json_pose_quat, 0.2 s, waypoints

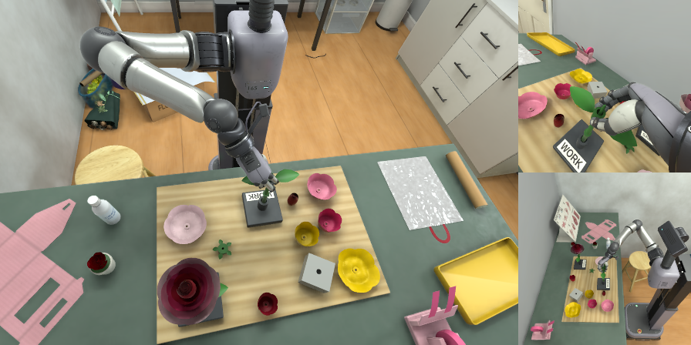R 475 -39 1153, -8 45 -89, 97 22 3, 16, tips 12 23 104, 20 51 106, 5 53 106, -8 35 50. Base. Camera 761 -179 1713, -47 18 -86, 18 98 10
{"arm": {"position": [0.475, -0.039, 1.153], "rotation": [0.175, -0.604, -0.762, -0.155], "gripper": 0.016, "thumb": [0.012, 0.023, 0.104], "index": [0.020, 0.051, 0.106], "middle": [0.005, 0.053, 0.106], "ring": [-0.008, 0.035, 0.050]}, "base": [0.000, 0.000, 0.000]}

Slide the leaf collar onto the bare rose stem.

{"arm": {"position": [0.475, -0.039, 1.121], "gripper": 0.001, "thumb": [0.013, 0.030, 0.103], "index": [0.019, 0.046, 0.105], "middle": [0.005, 0.049, 0.104], "ring": [-0.008, 0.034, 0.050]}}
